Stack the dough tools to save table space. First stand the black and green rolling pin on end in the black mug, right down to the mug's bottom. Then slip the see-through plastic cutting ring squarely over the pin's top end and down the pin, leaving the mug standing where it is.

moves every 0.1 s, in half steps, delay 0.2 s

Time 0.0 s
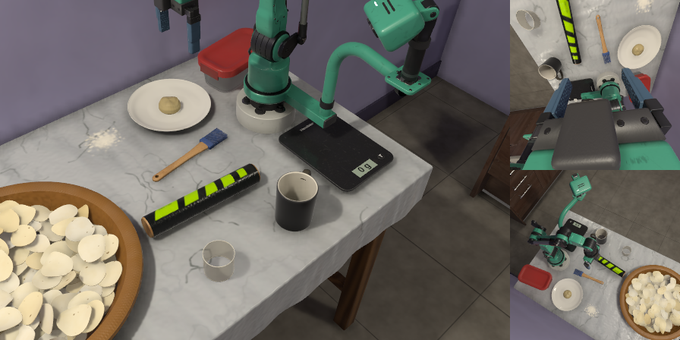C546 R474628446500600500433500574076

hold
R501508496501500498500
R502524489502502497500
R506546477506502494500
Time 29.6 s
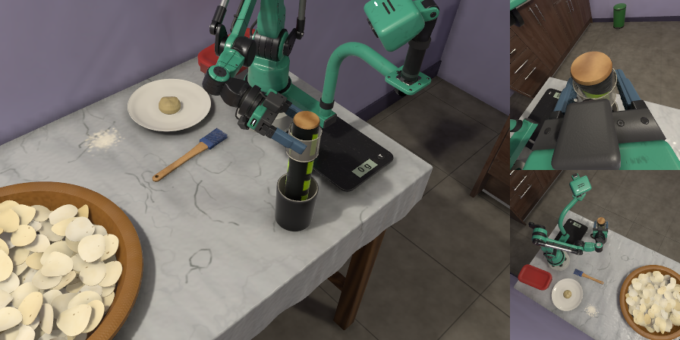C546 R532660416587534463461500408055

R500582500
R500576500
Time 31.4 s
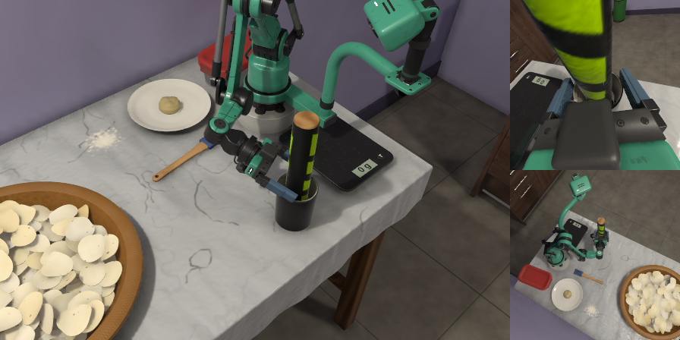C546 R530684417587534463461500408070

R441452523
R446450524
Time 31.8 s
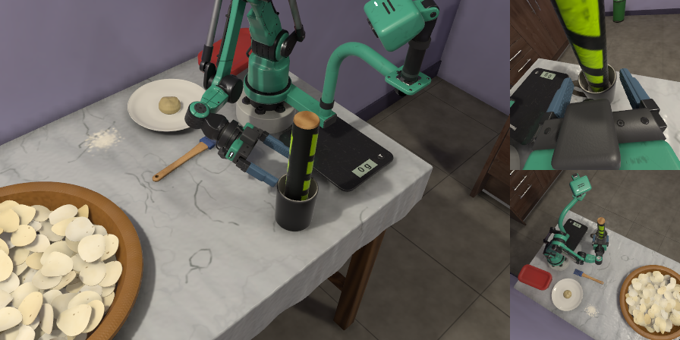C546 R519676421587534463461500408070

R487486506
R496496502
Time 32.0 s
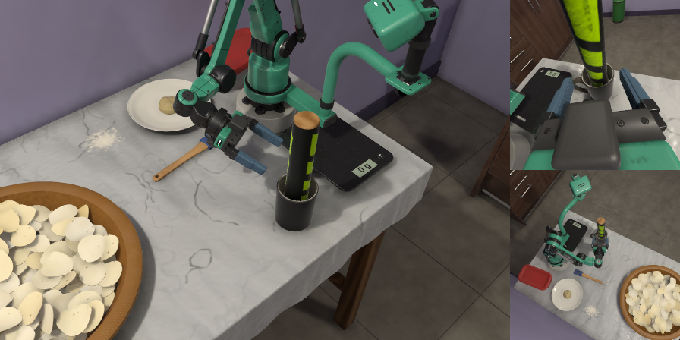C546 R515672423587534463461500408070

hold
hold
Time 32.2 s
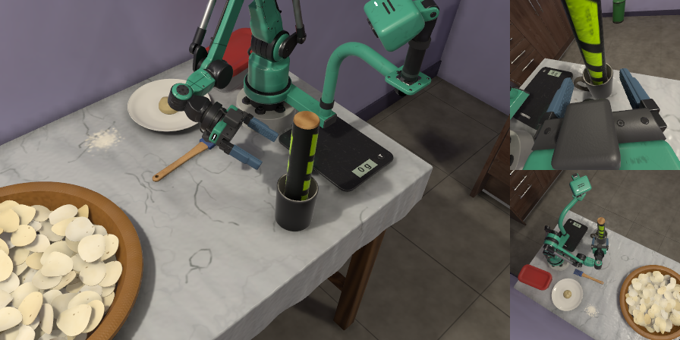C546 R514671424587534464461500408070

hold
hold
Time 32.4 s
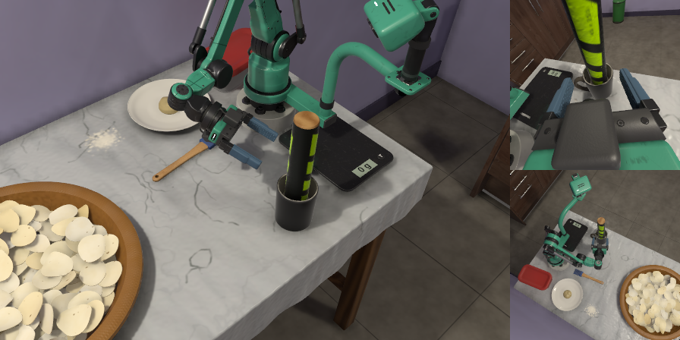C546 R514671424587534464461500408070

hold
hold
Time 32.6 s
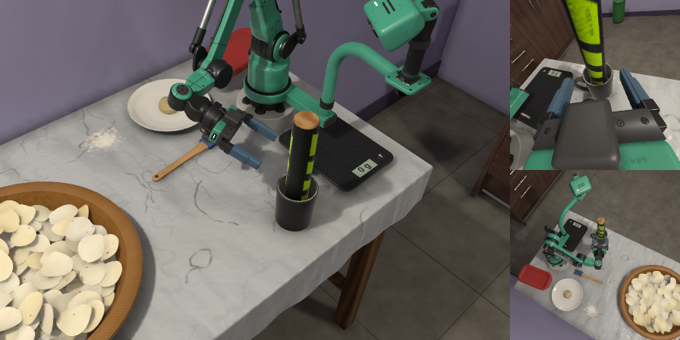C546 R514671424587534464461500408070

hold
hold
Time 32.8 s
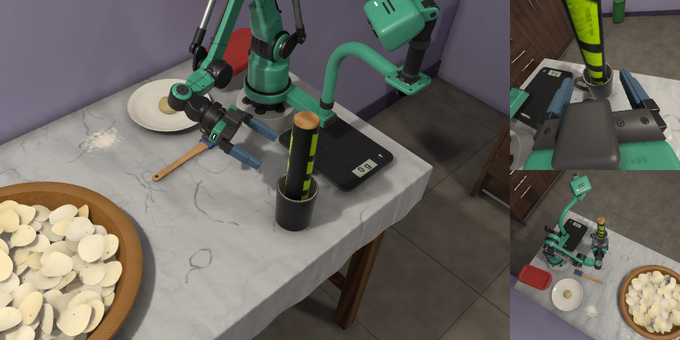C546 R514671424587534464461500408070

hold
hold
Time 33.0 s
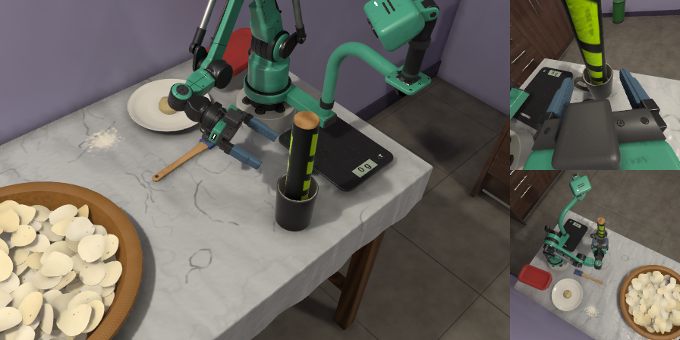C546 R514671424587534464461500408070

done
